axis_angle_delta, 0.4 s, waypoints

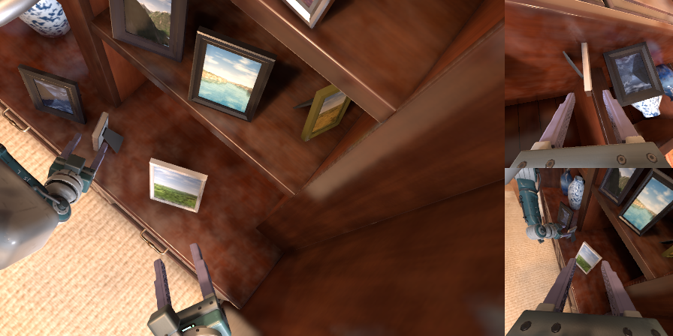R 350 -45 450, -12 75 -64, 93 32 20, 45. L 159 261 133, 19 81 -56, -92 35 20, 50. Camera 352 -85 1048, 19 28 -94, 98 -9 17

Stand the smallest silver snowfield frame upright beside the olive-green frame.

right position: 0.0 0.0 0.0
left position: 1.0 3.9 -3.2; rotation: -0.99 0.03 -0.16 0.1
